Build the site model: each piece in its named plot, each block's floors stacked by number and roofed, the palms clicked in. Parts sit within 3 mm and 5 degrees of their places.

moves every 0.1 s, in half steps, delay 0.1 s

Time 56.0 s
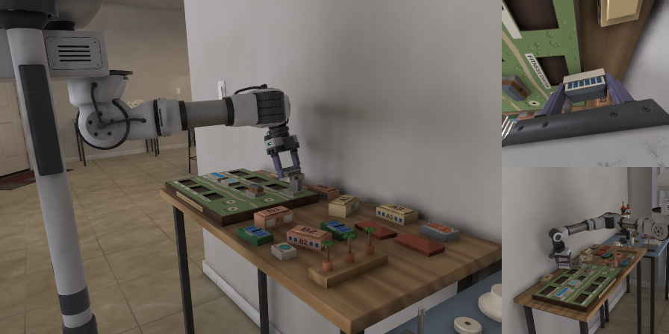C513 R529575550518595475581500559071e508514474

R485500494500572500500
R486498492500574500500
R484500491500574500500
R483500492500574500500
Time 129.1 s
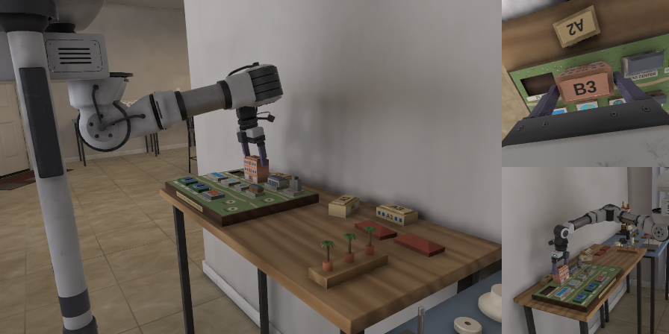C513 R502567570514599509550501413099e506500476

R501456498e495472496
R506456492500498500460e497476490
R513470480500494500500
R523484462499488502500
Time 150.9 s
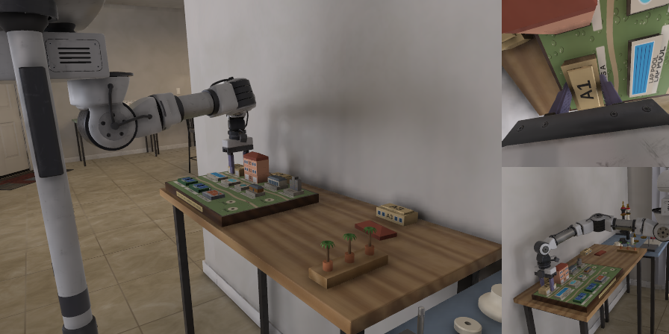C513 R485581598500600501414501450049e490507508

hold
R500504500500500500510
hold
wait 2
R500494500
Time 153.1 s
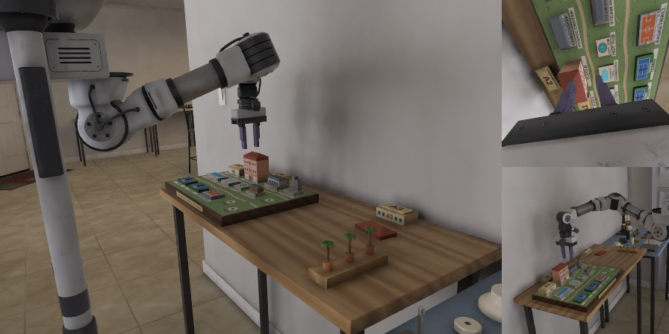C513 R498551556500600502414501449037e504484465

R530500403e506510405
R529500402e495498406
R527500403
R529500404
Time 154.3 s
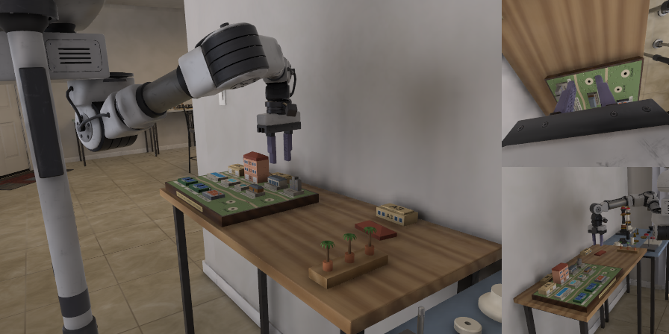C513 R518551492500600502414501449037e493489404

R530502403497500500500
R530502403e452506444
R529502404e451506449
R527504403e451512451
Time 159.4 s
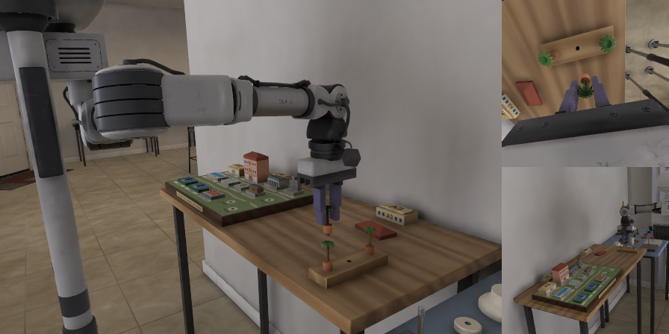C513 R533568426501600500414501449026e461504371

R435500587e511490508
R437500588e519490512
R437500588e525492514
R435500587e531494518
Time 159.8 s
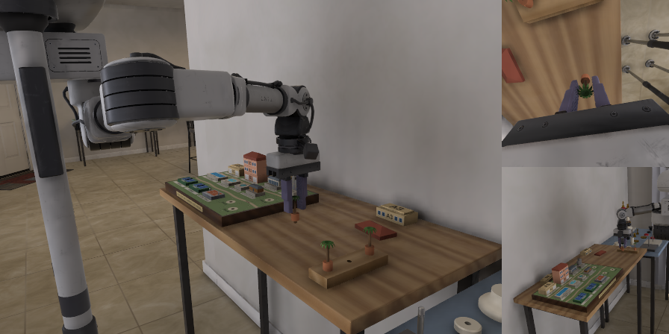C513 R519568445501600500414501449026e463502372

R435500587e540490527
R438500586500500500500
R438500586
R437500588
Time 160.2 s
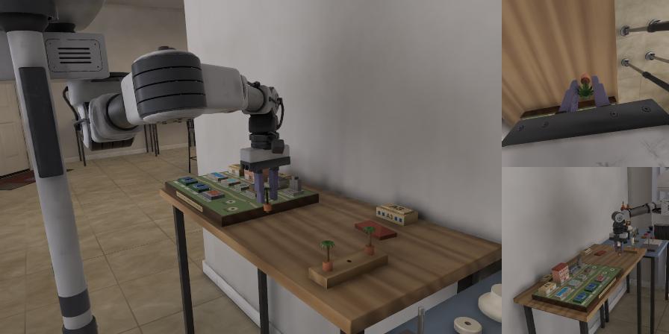C513 R505568464501600500414500450026e472500378

R437500588e563484557
R438506586
R439512582
R450516570
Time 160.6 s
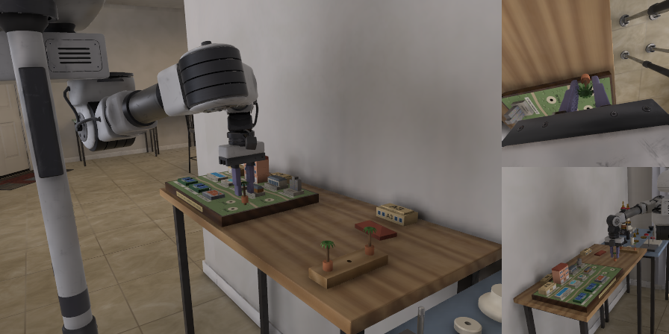C513 R491569482501600500414500449026e486497391

R462518554
R477514530500500500500
R490508513
R498504503
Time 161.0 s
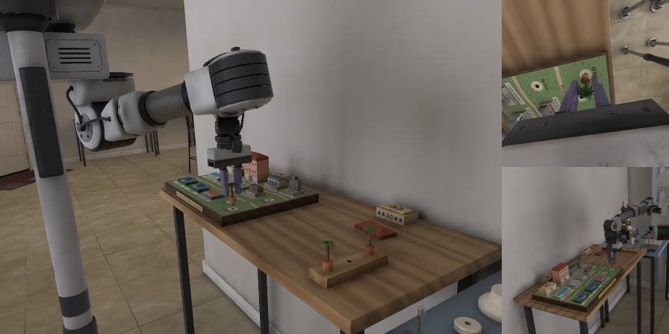C513 R484572492501600499414500449026e496498404

hold
hold
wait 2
R500502500
R500504500
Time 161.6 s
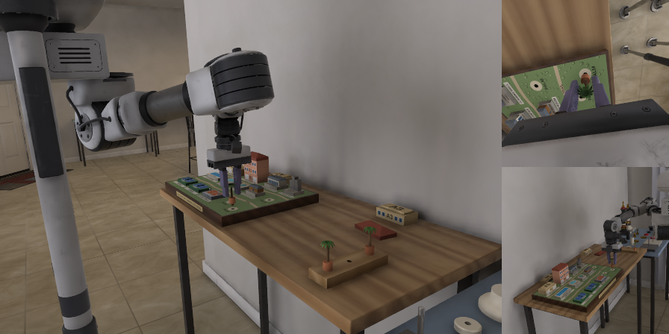C513 R484572492501600500414500449026e496499404

R500508500
R500512500
R500516500
R500516500e502500504
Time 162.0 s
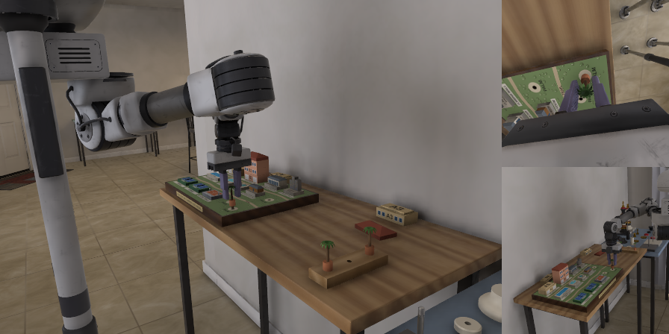C513 R484575492501600499414500450026e497500405

R500512500
R500508500
hold
R500506500
hold
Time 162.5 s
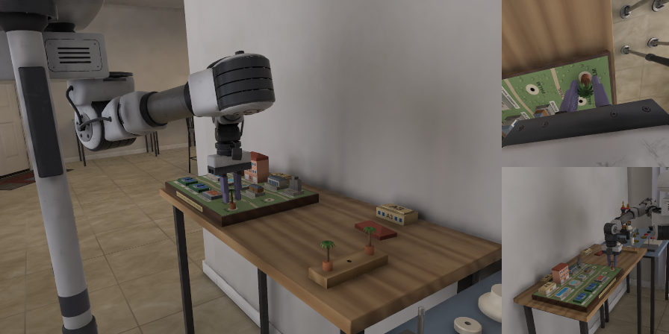C513 R484577492501600500414500449025e497500405

hold
R500508500
R500512500
R500518500
R500524500
R500528500
R500530500
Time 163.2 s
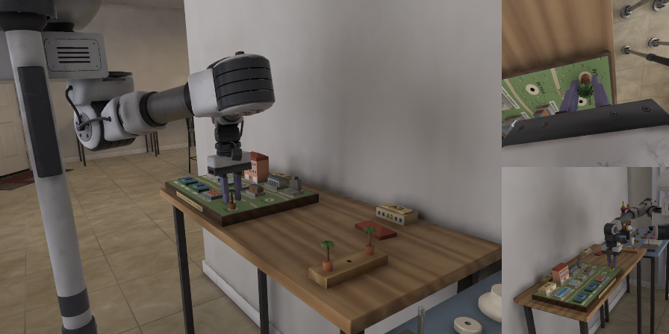C513 R484577493501600500414501449025e497500405

R500532500
R500534500
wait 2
R500526500
R500520500
R500510500
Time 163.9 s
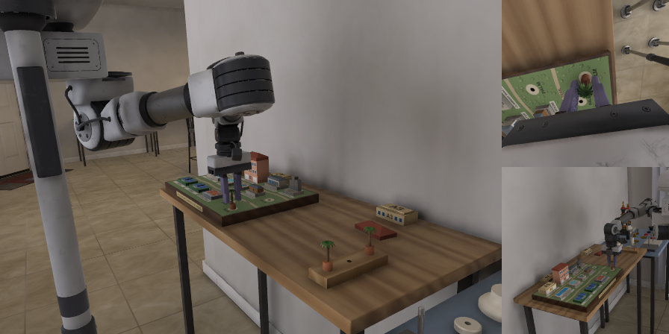C513 R484577493501600500414501449025e497500405

R500504500
R500500500
R500498500
R500496500
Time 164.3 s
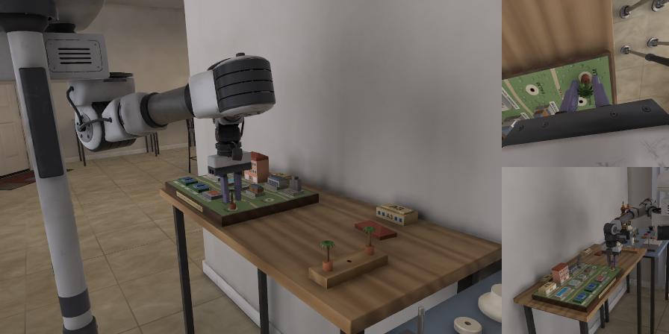C513 R484577492500600499414500450025e497501405

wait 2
R500496500501500498512
hold
R500496500500500500500
hold
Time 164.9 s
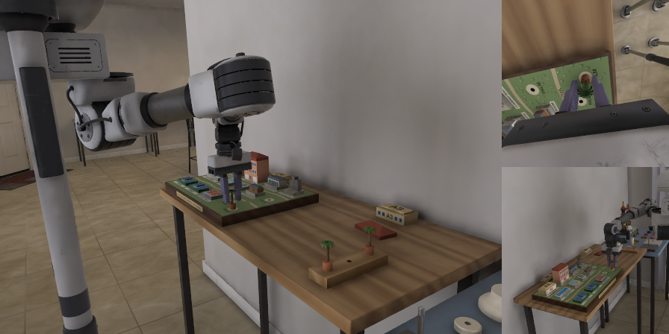C513 R484577493501600500414501450025e497500405

hold
hold
hold
hold
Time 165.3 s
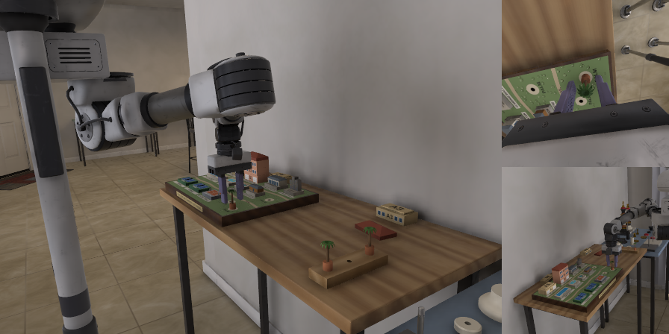C513 R484576493501600500414501450037e497500405

R500498500
R500490500
R500472497
R503450492
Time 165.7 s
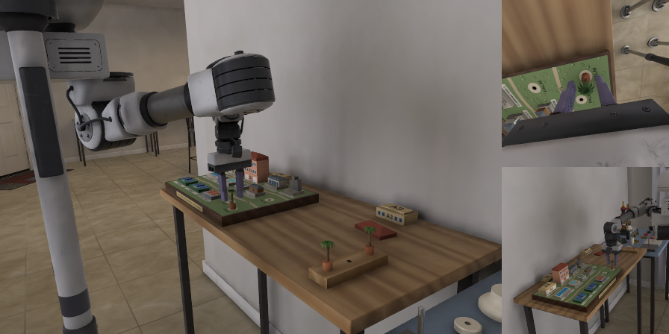C513 R484574493501600500414501450037e497500405

R512444477e471470468
R524456455e455478446
R535474434
R545490416
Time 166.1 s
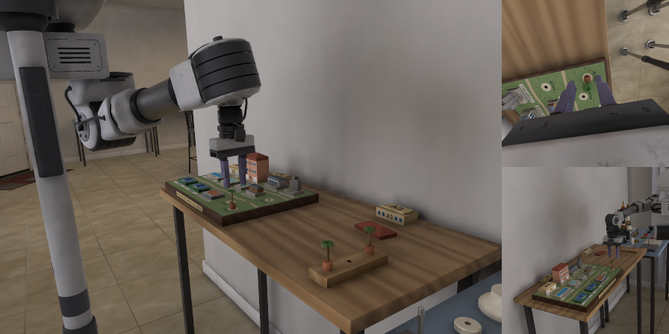C513 R487564485501600500414501449037e491495398

R551498408
R551500405e421514429
R551500405e422512437
R551502405e428514449
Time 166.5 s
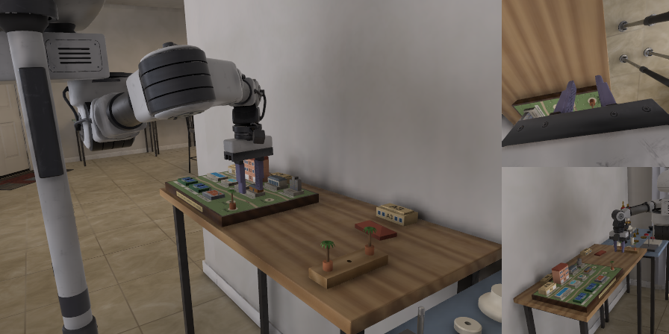C513 R498563465501600500414501449037e474498380

R551502405e436514459
R551500405499500502500e442512467
R551500405e451510476
R552502407e457514478
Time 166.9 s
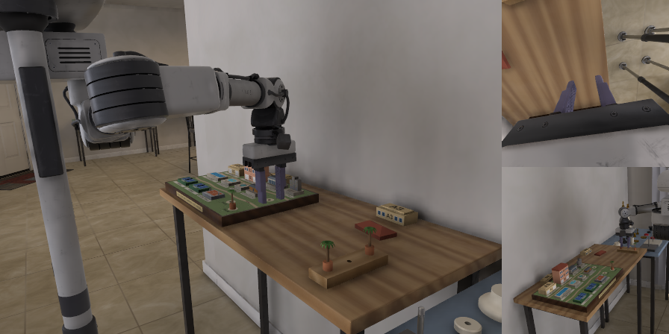C513 R510563445500600500414500449037e460501371

R552504407e463510482
R551506405e468508486
R549510407500500500500e476512489
R551514408e488516493
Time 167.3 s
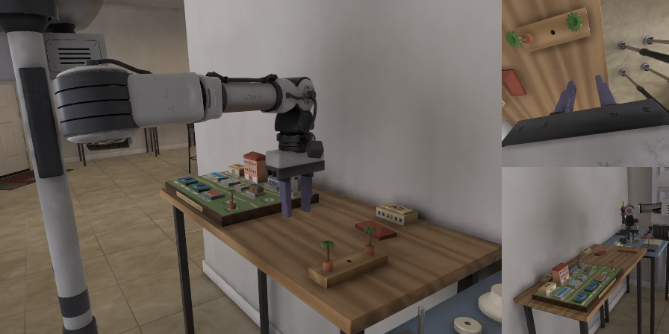C513 R521564424500600501414500449037e451504367

R547516417e494514495
R536514432e497510498
R524510455
R514504478
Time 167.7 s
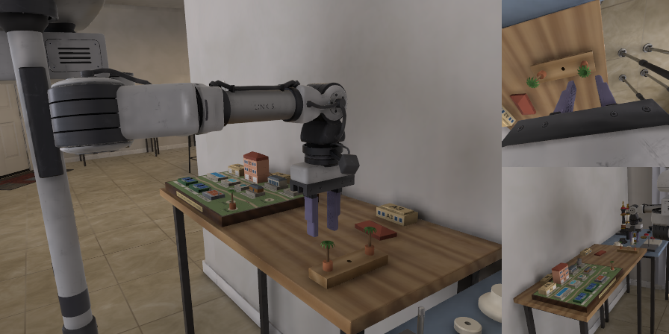C513 R530567407500600501414500449037e450507366

hold
R500500500
hold
R500500500
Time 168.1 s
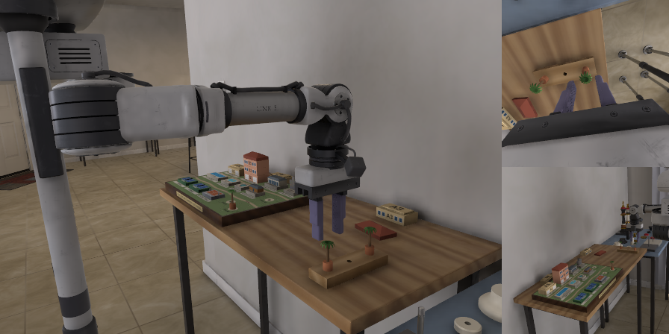C513 R531568406500600501414500449037e450508366

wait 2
R500504500
R500512500
R500524500
R499534502
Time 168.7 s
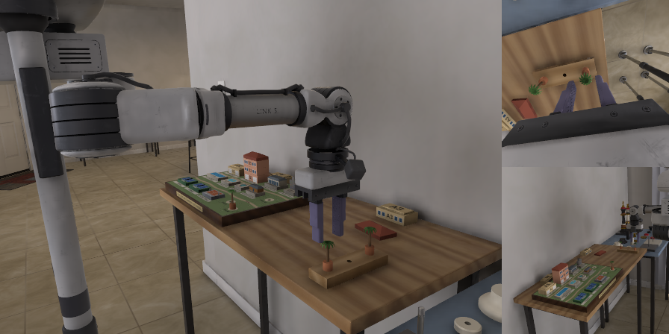C513 R531569405500600501414501449037e450508366

R500540500
R500538500
R500528500
R500516500
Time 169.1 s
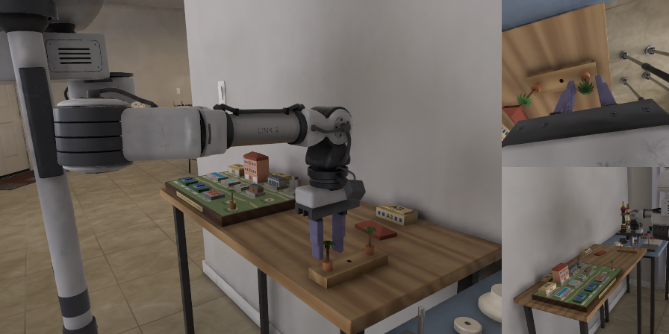C513 R531578406500600501414500449037e450513365

hold
hold
R500500500500500500481
hold
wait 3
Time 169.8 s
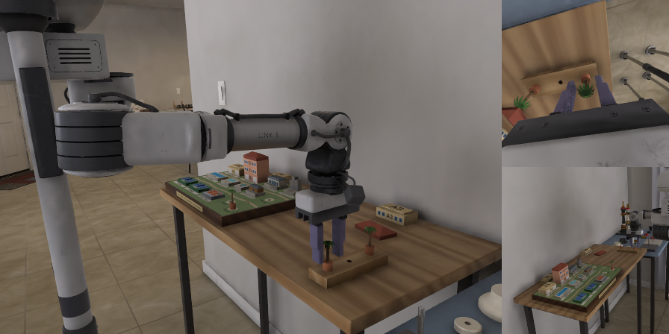C513 R531579406500600501414500449037e450514365

hold
hold
hold
R500490500500500500490e502488501
R499476502e502482501
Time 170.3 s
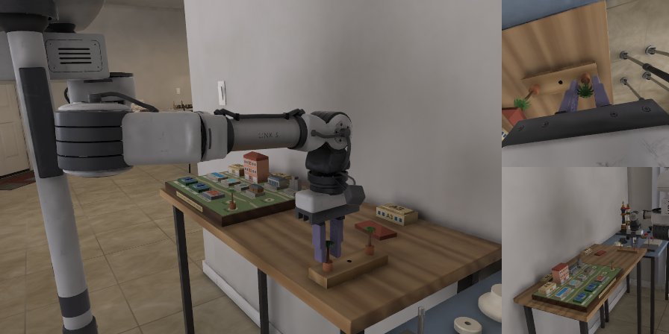C513 R531579406500600501414500449026e450514365

R496458515e503478502
R493448530e506472505
R490460557e512474507
R485478584
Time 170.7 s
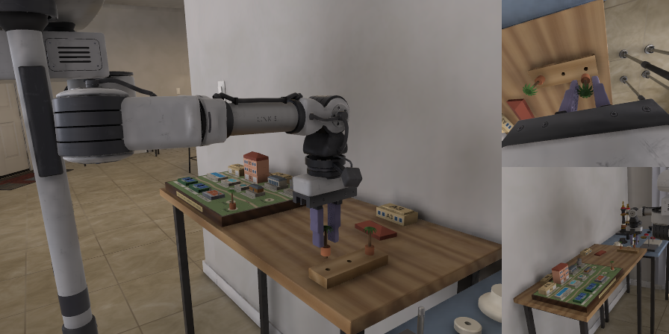C513 R531571409500600501414501449026e451509366

R480492600
R479498604
R478500606e549494521
R478500606e554488528
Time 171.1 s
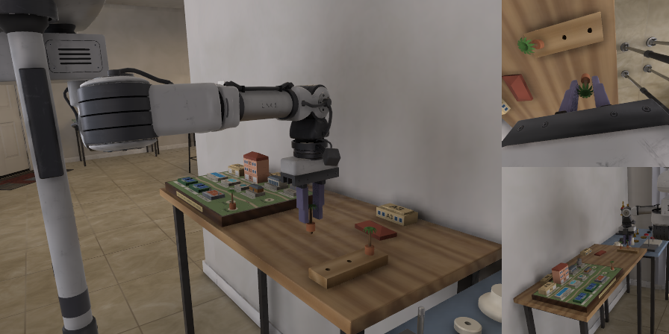C513 R526568429500600500414500449026e458507369

R478500606e559490534
R479500609e566496542
R479500609501500498500e569496549
R480500607e568494553
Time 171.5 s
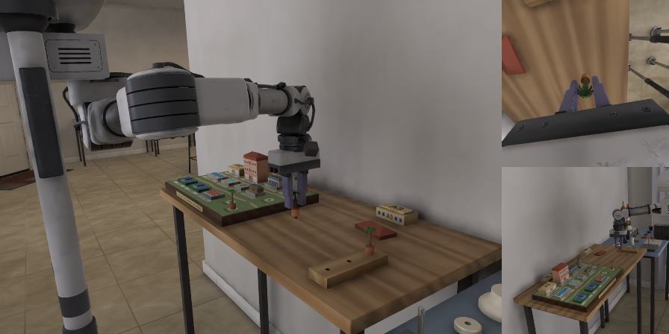C513 R521568453500600500414500449026e472505377

R478500606e569494561
R478500606e570498570
R480500607e568498576
R481502606e563494579
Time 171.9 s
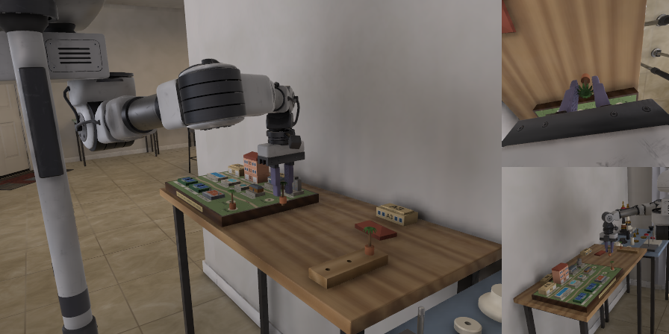C513 R516568476500600500414501450026e487504391

R479504604
R479510602
R483516587
R487520568
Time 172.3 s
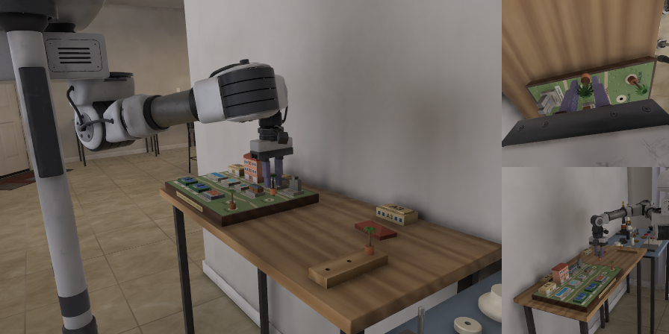C513 R512569499500600500414500450026e500504410

R493514540
R496508515
R499504504
hold
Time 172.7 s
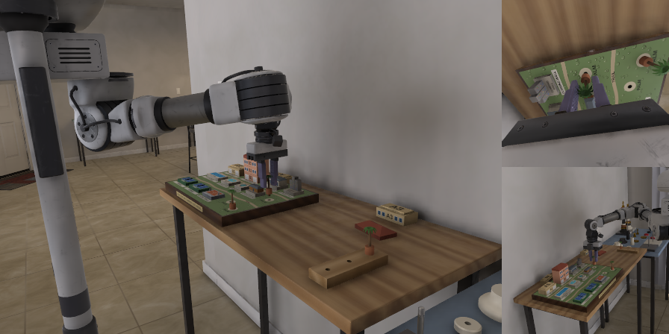C513 R510572509500600500414501450026e505506419

hold
hold
hold
R501502498498500499500
R500506500
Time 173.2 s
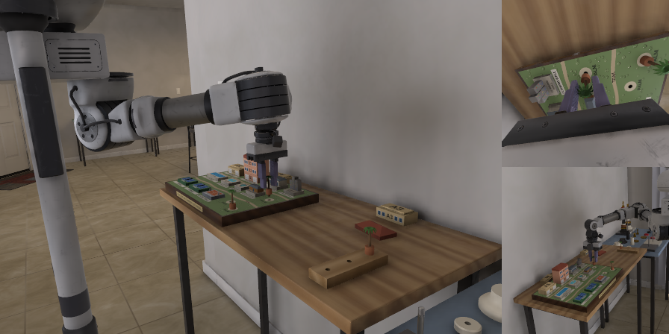C513 R510572509500600500414501450026e505506419

R500510500
R500512500501500498500e500500500
R500514500
R498514499
